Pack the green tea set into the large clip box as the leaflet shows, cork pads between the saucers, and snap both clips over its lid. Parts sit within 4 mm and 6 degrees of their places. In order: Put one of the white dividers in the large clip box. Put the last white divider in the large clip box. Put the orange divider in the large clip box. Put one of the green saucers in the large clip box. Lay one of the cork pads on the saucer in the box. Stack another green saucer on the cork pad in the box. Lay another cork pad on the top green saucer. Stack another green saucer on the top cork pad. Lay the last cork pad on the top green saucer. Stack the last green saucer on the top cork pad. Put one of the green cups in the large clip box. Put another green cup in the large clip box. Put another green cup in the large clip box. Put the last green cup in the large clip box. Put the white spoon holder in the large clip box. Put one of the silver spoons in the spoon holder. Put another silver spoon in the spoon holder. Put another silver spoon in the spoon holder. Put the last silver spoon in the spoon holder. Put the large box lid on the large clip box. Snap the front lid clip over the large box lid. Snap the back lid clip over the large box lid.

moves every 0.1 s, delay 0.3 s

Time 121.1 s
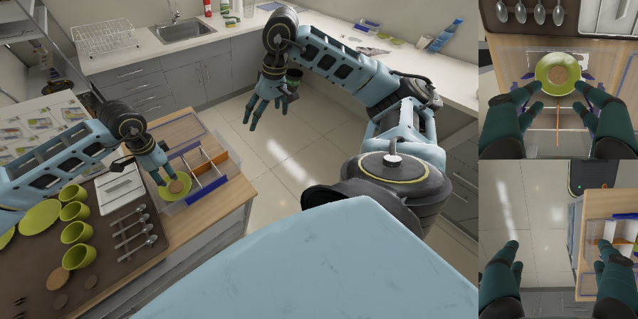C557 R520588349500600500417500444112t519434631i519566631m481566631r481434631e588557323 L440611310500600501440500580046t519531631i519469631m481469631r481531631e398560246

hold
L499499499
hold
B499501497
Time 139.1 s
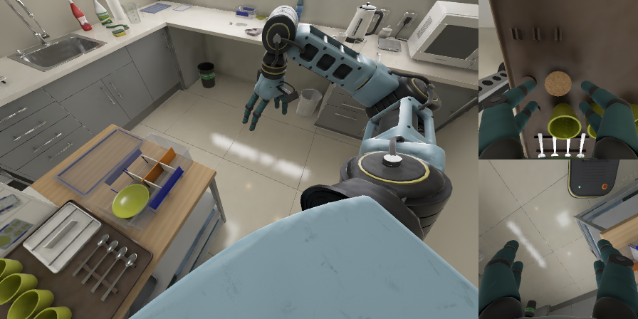C556 R520588350500600500417500444112t519434631i519566631m481566631r481434631e588558324 L382632201500600500410500544064t518540631i519461631m481461631r481540631e414535145

L501513499t500499500i500502500m500502500r500497500
Lt500494499i500508499m500508499r500491499
Lt500499500i500497500m500498500r500502500
hold
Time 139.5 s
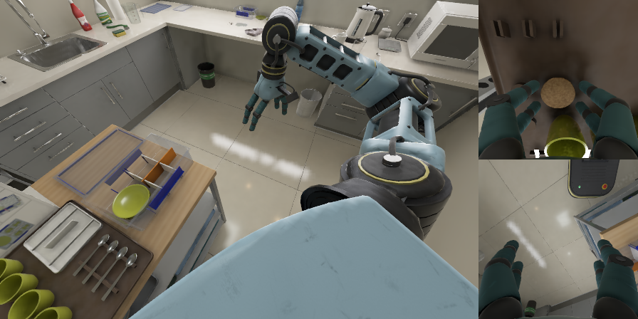C556 R520588350500600500417500444112t519434631i519566631m481566631r481434631e588558324 L383640201500600500410500544054t518536631i519467631m481466631r481534631e410539147

hold
L500500500t500488500i500511500m500511500r500490500
L500501500t500497500i500506500m500506500r500494500
Lt500497500i500503500m500503500r500496500
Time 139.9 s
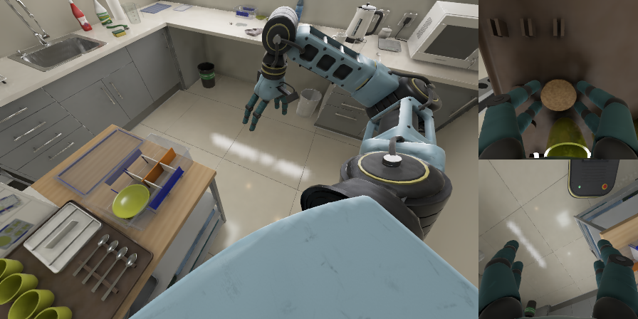C556 R520588350500600500417500444112t519434631i519566631m481566631r481434631e588558324 L383641201500600500410500544054t518535631i519465631m481465631r481535631e410539147

Li500500501m500500499r500495500
Lt500496499i500504499m500505499r500496499
Lt500493499i500510498m500510498r500491498
Lt500491498i500515497m500515497r500487497
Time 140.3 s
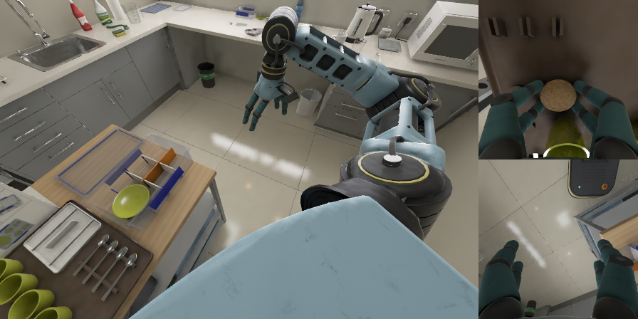C556 R520588350500600500417500444112t519434631i519566631m481566631r481434631e588558324 L382641201500600500410500544043t518530631i519470631m481470631r481529631e410539147

L501499500i500513497
L501495500m500512497
L501489500
L500478499t500495499i500508498m500508498r500492498
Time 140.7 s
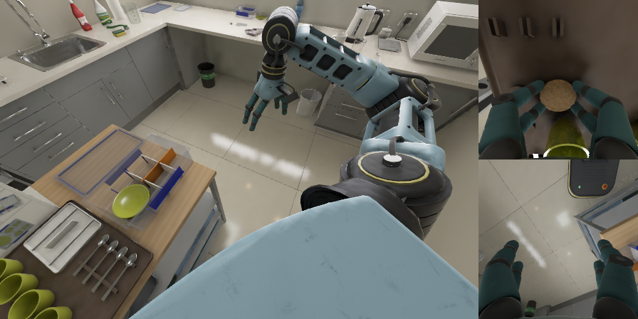C556 R520588350500600500417500444112t519434631i519566631m481566631r481434631e588558324 L382641201500600500410500544038t519527630i519473631m481473631r481527631e410539147

L501468500
L503457507r500491498
L506452517t500494499i500510498m500510498r500490498e512497493
L511459536t500493498i500512497m500512497r500488497
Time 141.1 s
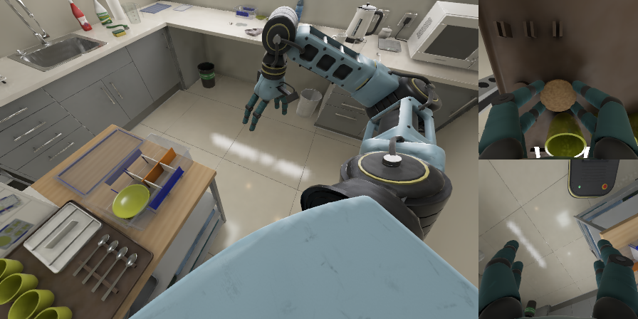C556 R520588350500600500417500444112t519434631i519566631m481566631r481434631e588558324 L382635201500600500410500544039t519527630i519472631m481473631r481527631e413537146

L516472554500499499500
L519482567t500493499
L520487573r500488497
L521488575501499500500m500512497
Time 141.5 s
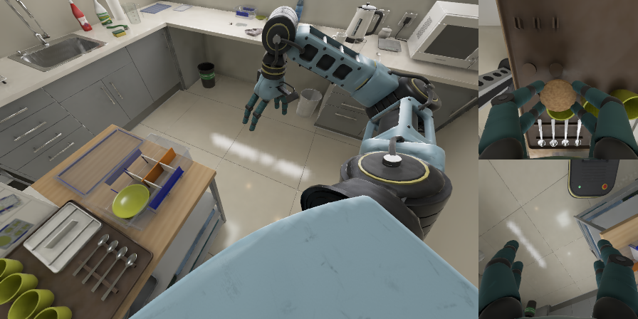C556 R520588350500600500417500444112t519434631i519566631m481566631r481434631e587558324 L385621211500600500410500543038t519527630i519472631m481473631r481527631e412537146

L522488575
L522489574501499500500
L522490574501499500500
L522493574e472531579
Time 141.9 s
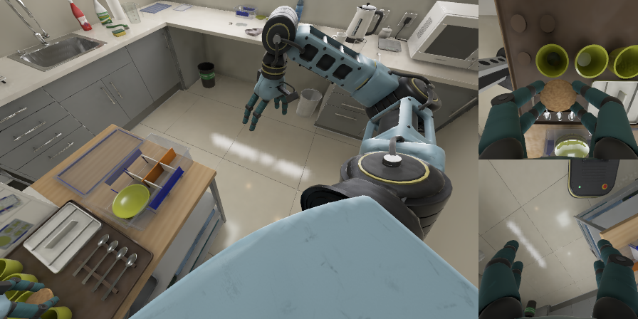C557 R520588350500600500417500444112t519434631i519566631m481566631r481434631e588558324 L391617236500600499409500542038t519527631i519473631m481473630r481527631e394548161

L522494575501499500500
L522497575
L522499574
L521501568501499501500
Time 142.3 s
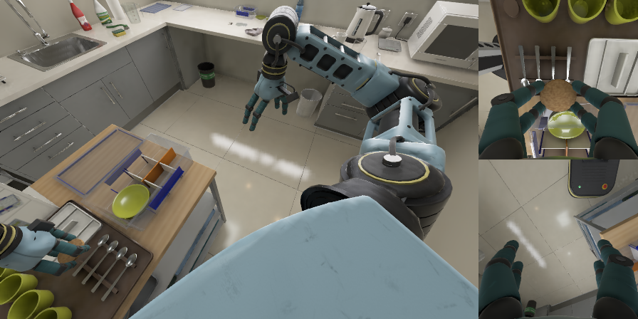C557 R520588350500600500417500444112t519434631i519566631m481566631r481434631e588557323 L398614262500600499409501541038t519527631i519473631m481473630r481527631e383559187

L518502561
L514502547
L510501534
L505501519
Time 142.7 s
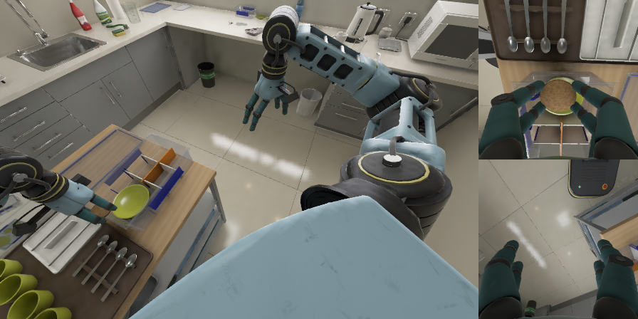C557 R520588349500600500417500444112t519434631i519566631m481566631r481434631e588557323 L404614285500600499408501540038t519527631i519473631m481473630r481527631e383565213

hold
L500500501t499494499i501510498m501510498r501490498
Lt499496499i501508499m501508498r501492498
Li501508499m501508498r501492498
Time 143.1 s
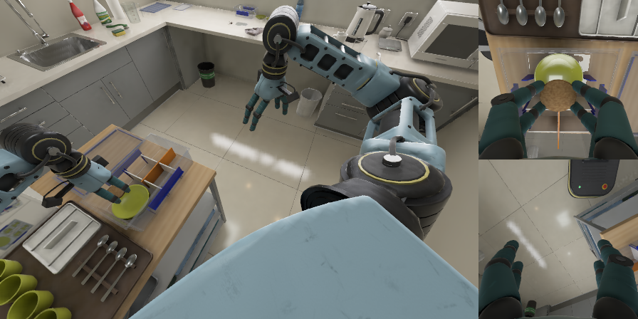C557 R521588349500600500417500444112t519434631i519566631m481566631r481434631e588557323 L407614295500600499408500540038t519527631i519473631m481473630r481527631e385566222

Lm501508498r501492498
Lt500495499i501509498m501509498r501491498
Lt500494499i501510498m501510498r501490498
L499500498t500493498i501511497m501512497r501488497
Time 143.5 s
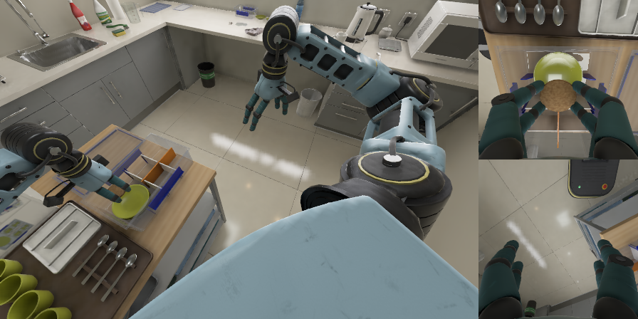C557 R521588349500600500417500444112t519434631i519566631m481566631r481434631e588557323 L407614295500600500408500540039t518528631i519472631m481473631r481527631e386565222

Lt500492498i501512497m501513497r501488497
Lt500494499i501510498m501510498r501490498
Lt500493499i501511498m501512498r501488498
Lt500494499i501510498m501510498r501490498
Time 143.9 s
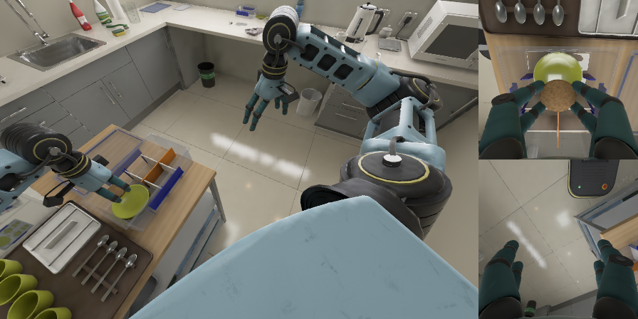C557 R520588349500600500417500444112t519434631i519566631m481566631r481434631e588557323 L407615295500600500408500540038t519527630i519473631m481473631r481527631e385566221

Lt500495499i501508498m501508498r501492498
Li501508498m501508498r501492498
L500503499i501508498m501508498r501492498
L500509499i501508498m501509498r501492498
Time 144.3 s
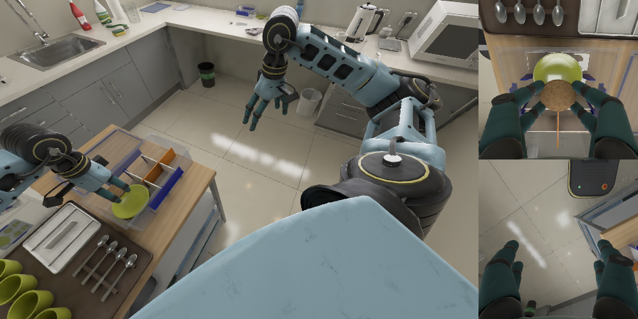C557 R520588349500600500417500444112t519434631i519566631m481566631r481434631e588557323 L407615295500600500408500540039t519527630i519472631m481473631r481527631e385566221

L500519499
L500527499
L500532499
L501534499i501509498m501509498r501491498
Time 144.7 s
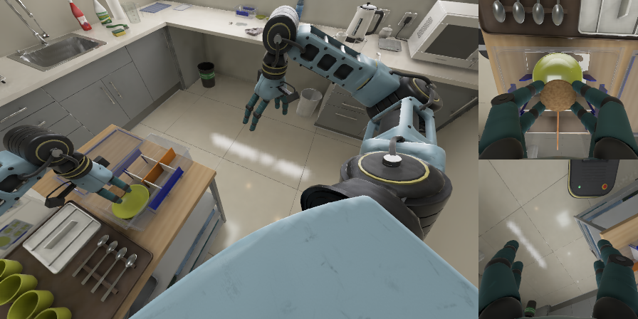C557 R520588349500600500417500444112t519434631i519566631m481566631r481434631e588557323 L406617295500600500408500540039t519527630i519472631m481473631r481527631e386567221

L500531499t499494499i501510498m501511497r501490497
L500524498t499493499i501512498m501512497r501488497
L500518498i501512498m501513497r501488497
L500513498t500494499i501510498m501511498r501490498
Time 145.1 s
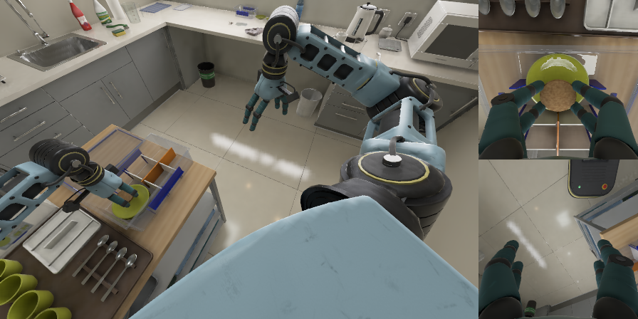C557 R520588349500600500417500444112t519434631i519566631m481566631r481434631e588557323 L407629295500600500408500540039t519527630i519472631m481473631r481527631e387571221

L500509499t500495499i501508498m501508498r501492498
Li501508498m501508498r501492498
Li501508498m501509498r501492498
Li501508498m501509498r501492498
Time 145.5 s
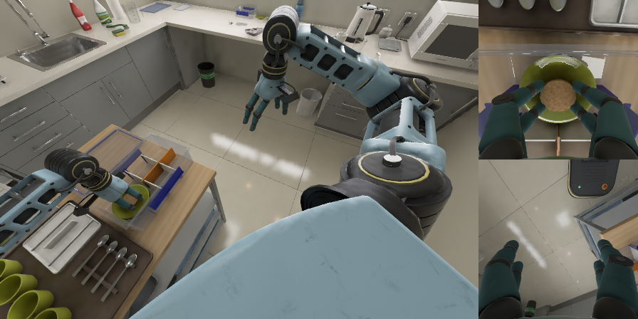C557 R521588349500600500417500444112t519434631i519566631m481566631r481434631e588557323 L407634295500600500408500540039t519527631i519472631m481473631r481527631e387573221

hold
hold
Lt500498499i501504499m501504499r501496499
L500498499t500501500i500500501m500501500r500500501
